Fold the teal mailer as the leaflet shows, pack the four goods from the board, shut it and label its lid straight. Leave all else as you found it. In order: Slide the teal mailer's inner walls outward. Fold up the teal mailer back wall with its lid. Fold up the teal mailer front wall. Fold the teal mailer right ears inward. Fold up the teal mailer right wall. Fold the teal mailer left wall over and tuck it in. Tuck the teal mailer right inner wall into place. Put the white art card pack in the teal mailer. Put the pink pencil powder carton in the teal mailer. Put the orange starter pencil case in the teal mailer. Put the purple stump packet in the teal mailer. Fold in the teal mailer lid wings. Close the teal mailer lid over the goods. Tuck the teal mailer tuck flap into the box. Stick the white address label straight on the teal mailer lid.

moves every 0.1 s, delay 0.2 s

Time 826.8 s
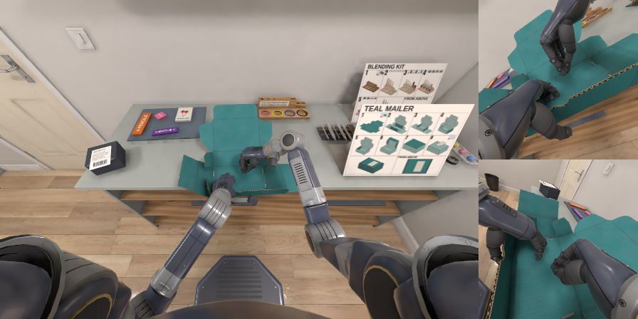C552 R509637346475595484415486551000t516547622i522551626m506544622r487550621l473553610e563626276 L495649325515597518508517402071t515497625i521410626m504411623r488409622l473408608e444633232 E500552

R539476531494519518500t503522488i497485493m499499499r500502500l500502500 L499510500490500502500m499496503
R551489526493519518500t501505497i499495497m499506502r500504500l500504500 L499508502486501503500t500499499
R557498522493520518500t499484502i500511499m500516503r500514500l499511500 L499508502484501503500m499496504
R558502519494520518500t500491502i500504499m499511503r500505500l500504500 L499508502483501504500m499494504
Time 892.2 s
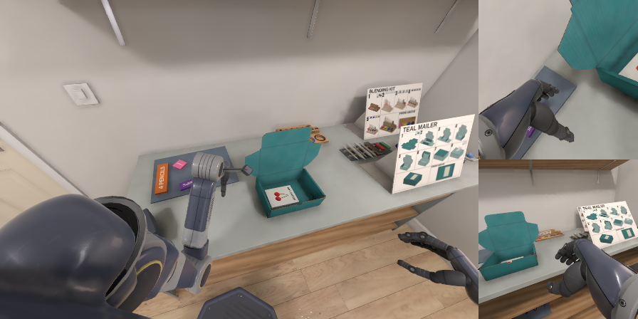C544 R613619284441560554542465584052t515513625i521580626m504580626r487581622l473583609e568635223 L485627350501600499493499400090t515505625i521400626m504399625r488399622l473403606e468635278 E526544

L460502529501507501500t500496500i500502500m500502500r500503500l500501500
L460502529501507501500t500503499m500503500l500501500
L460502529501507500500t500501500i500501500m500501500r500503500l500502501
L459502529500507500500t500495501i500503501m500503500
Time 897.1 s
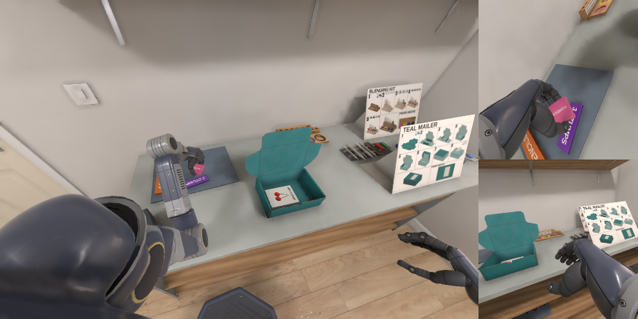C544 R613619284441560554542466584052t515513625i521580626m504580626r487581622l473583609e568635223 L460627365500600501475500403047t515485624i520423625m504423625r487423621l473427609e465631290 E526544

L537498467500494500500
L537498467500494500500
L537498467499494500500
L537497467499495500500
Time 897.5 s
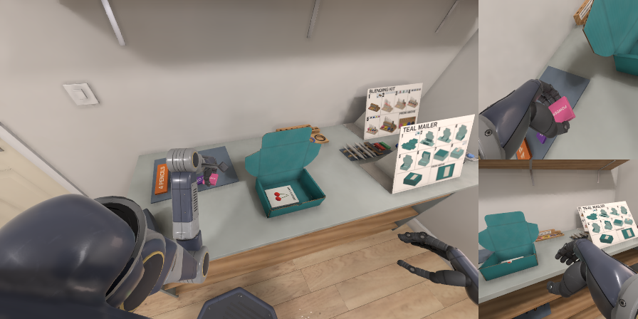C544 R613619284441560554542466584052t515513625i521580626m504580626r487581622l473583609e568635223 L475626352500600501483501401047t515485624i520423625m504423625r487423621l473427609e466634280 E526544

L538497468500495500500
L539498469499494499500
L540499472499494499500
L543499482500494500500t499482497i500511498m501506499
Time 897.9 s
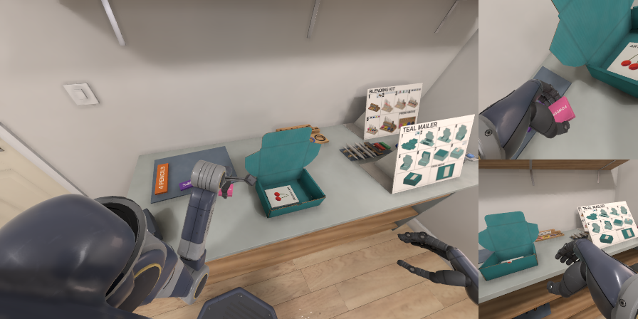C544 R613619284441560554542465584052t515513625i521580626m504580626r487581622l473583609e568635223 L494625337500600500493500400047t515485624i520423625m504423625r487423621l473427609e466636272 E526544

L546500493500494500500
L548500504499494500500
L547501512499494499500
L546501515500494499500
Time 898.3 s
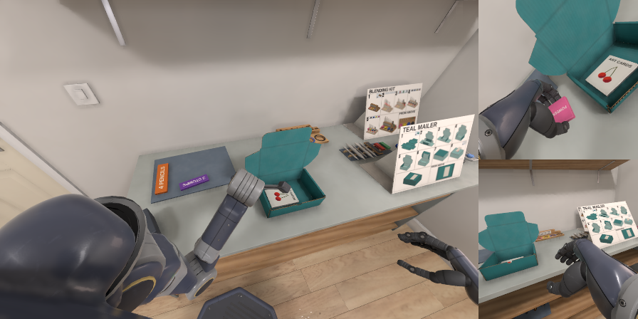C544 R613619284441560554542465584052t515513625i521580626m504580626r487581622l473583609e568635223 L514625333500600500503500400047t514485624i521424625m504423625r487423621l473427609e474634277 E526544

L545502516500494500500
L545501516500494500500
L546501517500494499500
L546501517500494499500
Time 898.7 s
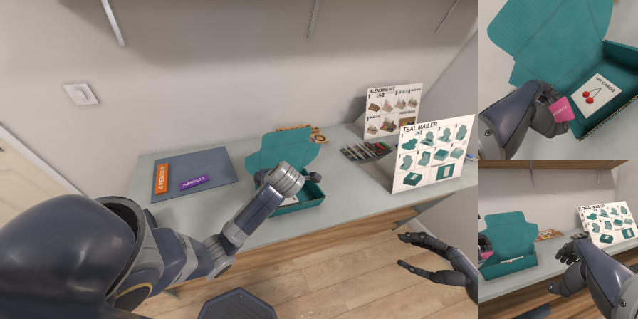C544 R613619284441560554542466584052t515513625i521580626m504580626r487581622l473583609e568635223 L534626340499600499512500401047t514485624i521424625m504423625r487423621l473427609e487627285 E526544

L545501517501494499500
L545501516501494499500
L545502516500495499500
L545502517500497499500
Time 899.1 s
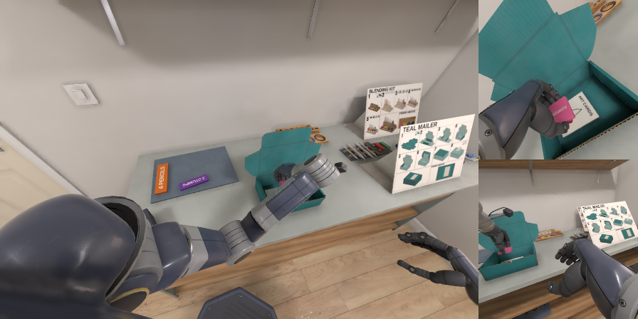C544 R613619284441560554542466584052t515513625i521580626m504580626r487581622l473583609e568635223 L552627346499600500521500402047t514485624i521424625m504423625r487423621l473427609e498620290 E526544

L542501516
L525500509
L507500503
hold
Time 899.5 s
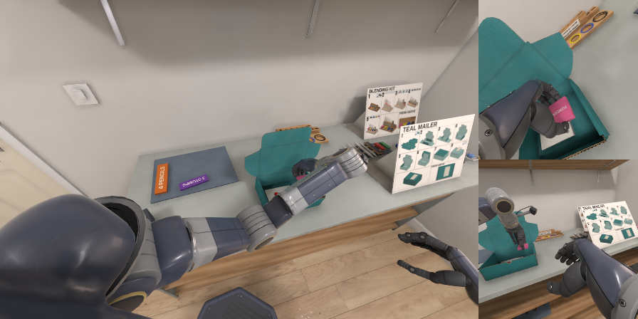C544 R613619284441560554542466584052t515513625i521580626m504580626r487581622l473583609e567635223 L571628353499600500525500403047t514485624i521424625m504423625r487423621l473427609e511606294 E526544

hold
hold
hold
hold
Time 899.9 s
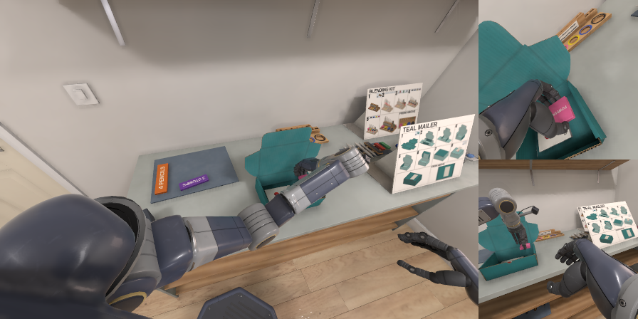C544 R613619284441560554542465584052t515513625i521580626m504580626r487581622l473583609e568635223 L572628354500600500524500403047t514485624i521424625m504423625r487423621l473427609e512604294 E526544

L498499500t501482497r500502500
hold
L498499500500499500500
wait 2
L497517503
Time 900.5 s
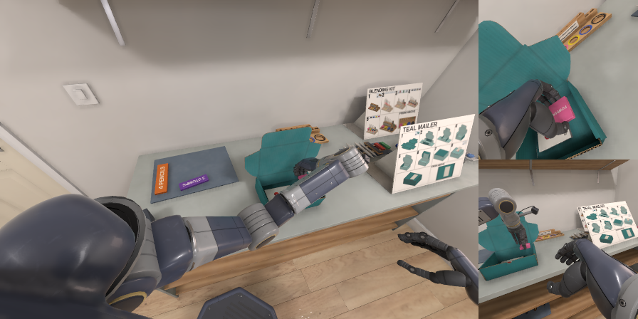C544 R613619284441560554542465584052t515513625i521580626m504580626r487581622l473583609e568635223 L572628354500600500525500403047t514485624i521424625m504423625r487423622l473427609e512604294 E526544

L495535507500501500500
L495543505
L497540502
L498530500
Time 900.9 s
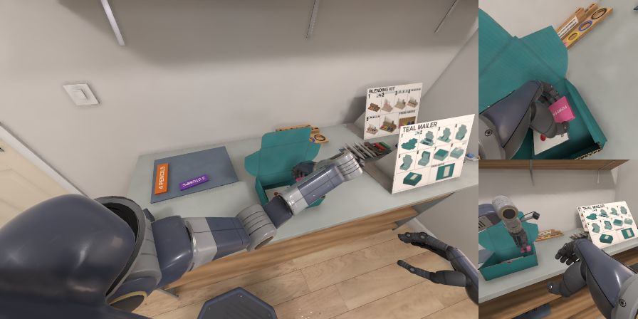C544 R613619284441560554542465584052t515513625i521580626m504580626r487581622l473583609e567635223 L571636355500600500525500403047t514485624i521424625m504423625r487423622l473427609e510606294 E526544

L498517499t501487498i500508499m500504499r500501500
L499508499t500495500i500503500m500501500
Lt500501500i500499500m500499500r500499500l500499500
L499500500t500502500i500498500m500498500r500498500l500497500
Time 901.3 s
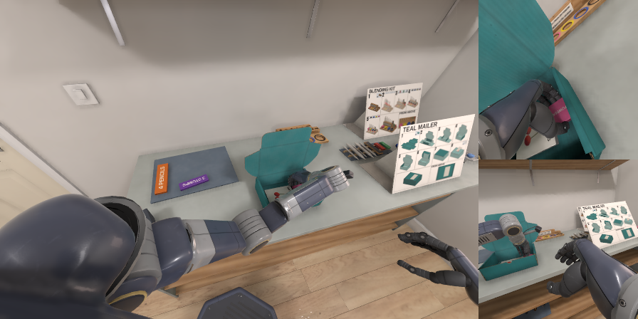C544 R613619284441560554542466584052t515513625i521580626m504580626r487581622l473583609e567635223 L571649356500600500524500403047t514486624i521424625m504423625r487423622l473427609e508610293 E526544

Lt500503500i500496500m500496500r500496500l500496500
Lt500503500i500495500m500495500r500495500l500495500
Lt500507500i500490500m500490500r500491500l500488500
Lt500505500i500489500m500490500
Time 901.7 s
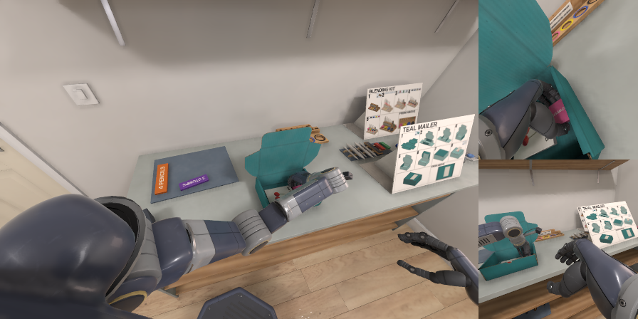C544 R613619284441560554542465584052t515513625i521580626m504580626r487581622l473583609e568635223 L571650356500600500524500403052t514489624i521422625m504421625r487421622l473425609e508610293 E526544

L498495499i500491500m500491500
L499476498t501500500i500497500
L499457497i500502500m500501500
L497449496i500503500m500503500
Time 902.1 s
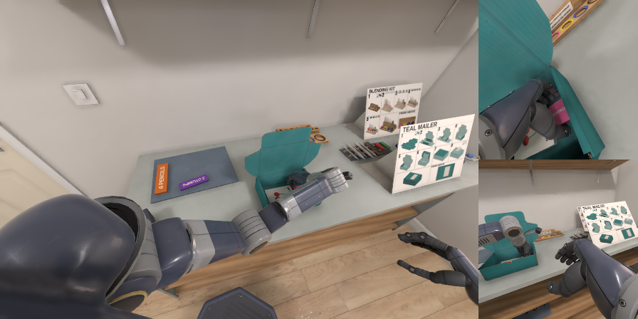C544 R613619284441560554542466584052t515513625i521580626m504580626r487581622l473583609e567635223 L571649356500600500524500403069t514494624i521410625m504410625r487412622l473413609e508610293 E526544

L491453494i500503500m500503500
L476466490500500500500m500502500
L461481486
L453492483
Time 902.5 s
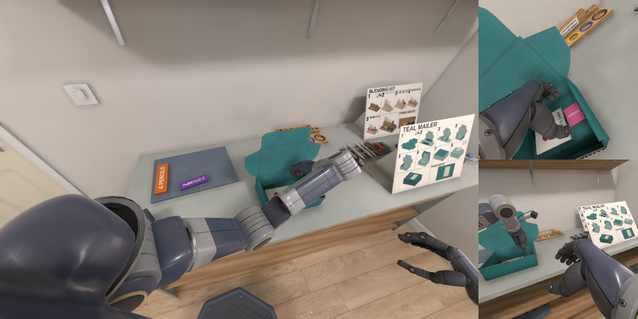C544 R613619284441560554542465584052t515513625i521580626m504580626r487581622l473583609e567635223 L569630354500600500524500403067t515494624i521412625m504411625r487412622l473413609e510607294 E526544

L452498482500498500500
L451500483500493501500
L451501483500487501500e482518487
L452500482499485500500e492516474
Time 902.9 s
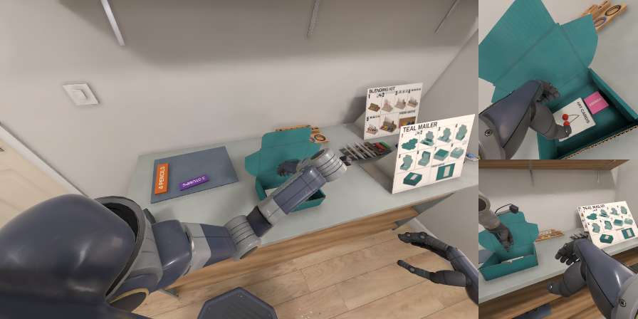C544 R613619284441560554542465584052t515513625i521580626m504580626r487581622l473583609e568635223 L549625347501600500527500404066t515494624i521413625m504412625r487412622l473413609e498620290 E526544

L452500482499485500500i500499500e501513461
L451501482500485501500e503509457
L450501483500484502500t500501500m500499500r500499500l500497500e501506462
L449501487500484502500e499504471
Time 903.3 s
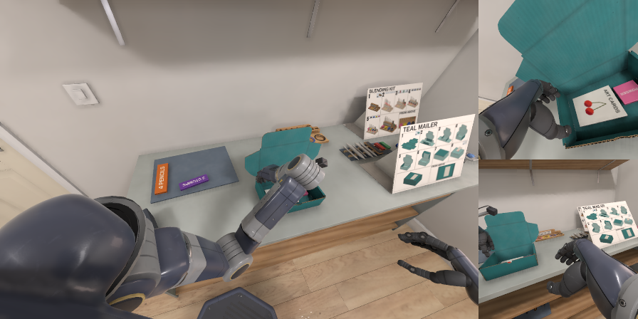C544 R613619284441560554542466584052t515513625i521580626m504580626r487581622l473583609e568635223 L531624340502600500544499410066t515494624i521413625m504412625r487412622l473413609e496625280 E526544

L449502493500485501500t500502500i500499500r500499500l500497499e498503479
L450502503500485501500m500499500r500499500e502500486
L450502511500485501500i500499500m500498500r500498500e510495491
L451503516500485501500t500501500i500499500r500499500l500499500e516490496
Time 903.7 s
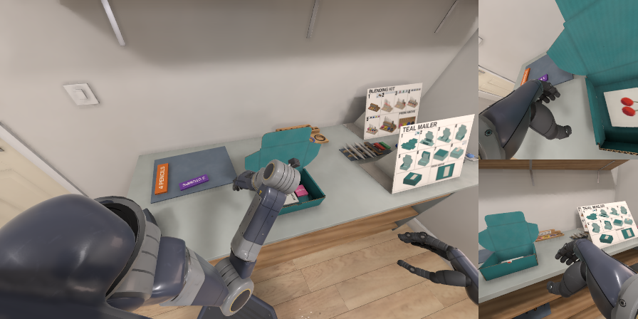C544 R613619284441560554542466584052t515513625i521580626m504580626r487581622l473583609e568635224 L509625335501600500564499423068t515495624i521412625m504412625r487411622l473410609e495627267 E526544

L452503519500484501500t500501500i500498500r500499500l500499500e521486501
L452503520500484501500t500501500e523484508
L452503519500485501500t500502500m500499500r500498500l500499500e516488517
L452503519500485501500e507492525
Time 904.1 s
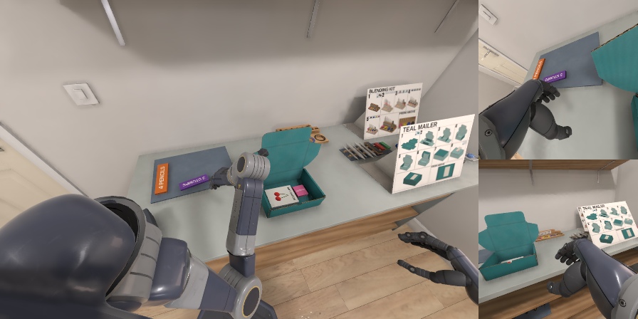C544 R613619284441560554542465584052t515513625i521580626m504580626r487581622l473583609e568635223 L488626341501600500580499440071t515496624i521410625m504410625r487410622l472408608e501624265 E526544

L452503520501485501500i500499500m500498500e503493530
L452503520501485501500t500501500m500499500
L453503519501485500500t500501500i500498500m500499500r500499500l500498499
L453503519501485500500t500501500i500499500m500499500
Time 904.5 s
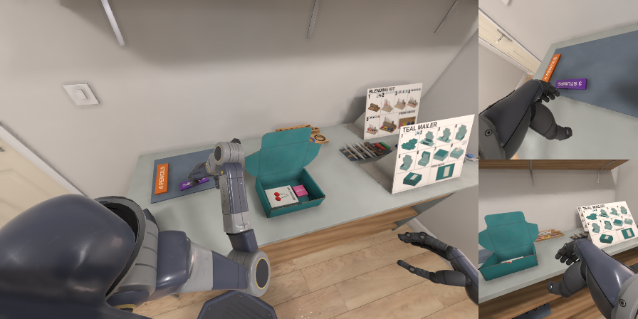C544 R613619284441560554542465584052t515513625i521580626m504580626r487581622l473583609e568635223 L468627350501600499591499459073t515497624i521409625m504409625r487408622l473408608e506619275 E526544

L453503519500485501500t500502500i500499500r500498500l499497499
L453502519500485501500t500501500m500499500r500499500
L453503519501485500500l499497499
L453503519501485500500e484484538
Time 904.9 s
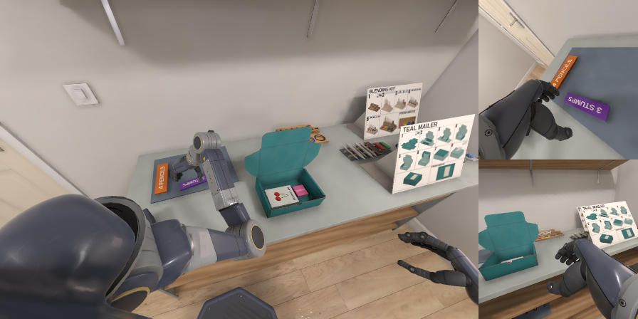C544 R613619284441560554542465584052t515513625i521580626m504580626r487581622l473583609e568635223 L447629358500600499598499481076t515499624i521408625m504408625r487407622l473408608e504614291 E526544

L453504519501485501500e480483537
L454508518501485501500e475486534
L455513518500486500500e471487531
L456516518500486500500
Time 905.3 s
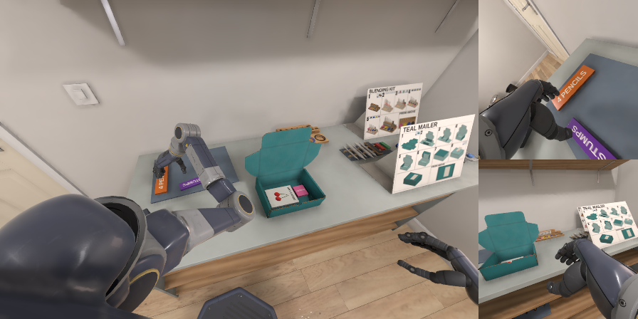C544 R613619284441560554542465584052t515513625i521580626m504580626r487581622l473583609e568635223 L427630367500600500600500504077t515499624i521407626m504407625r487406622l472405607e497608309 E526544

L461516515501486501500
L477510508501492501500
hold
L501499499
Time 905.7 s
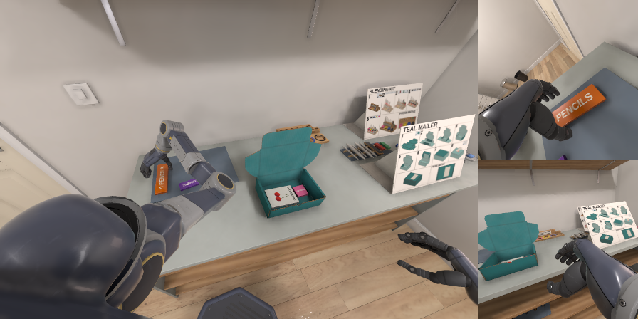C544 R613619284441560554542465584052t515513625i521580626m504580626r487581622l473583609e568635223 L408637374500600499597500526077t515499624i521407626m504407625r487406622l472405607e483602321 E526544

hold
hold
hold
L500500499
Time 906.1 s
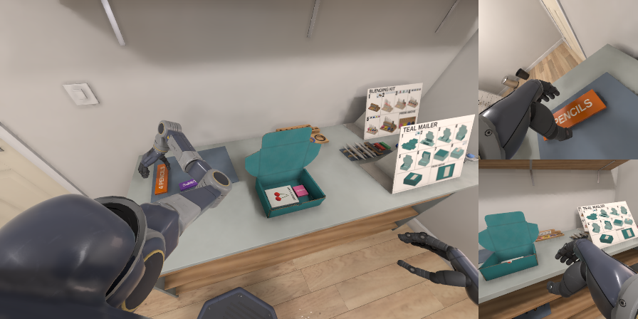C544 R613619284441560554542466584052t515513625i521580626m504580626r487581622l473583609e568635223 L406638375500600500596500528077t515499624i521407626m504407625r487406622l472405607e481602322 E526544

hold
L501500498
hold
hold
L500502499
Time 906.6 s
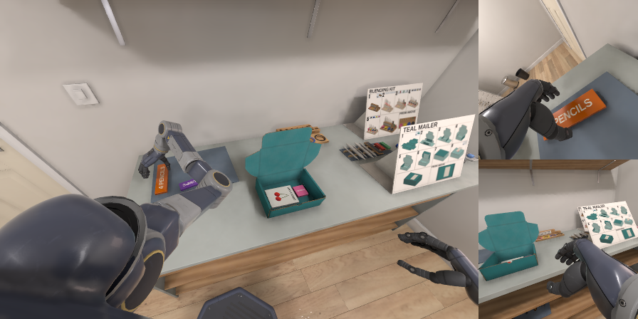C544 R613619284441560554542465584052t515513625i521580626m504580626r487581622l473583609e568635223 L407638375500600500596500528077t515499624i521407626m504407625r487406622l472405607e481602322 E526544

L500514499
L501525499
L501525499
L501518499t500496500i500504500m500504500r500504500l500504501
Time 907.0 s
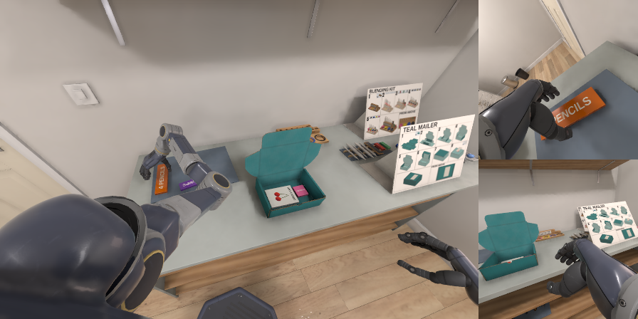C544 R613619284441560554542465584052t515513625i521580626m504580626r487581622l473583609e568635223 L407642375500600500596500528077t515499624i521407626m504407625r487406622l472405607e481603321 E526544

L500509499t500488500i500511500m500512500r500512500l500511502
L500503499t500488500i500511500m500512500r500512500l500511502
L500501499t500489500i500511500m500512500r500512500l500514501
Lt500490500i500510500m500511500l500505500
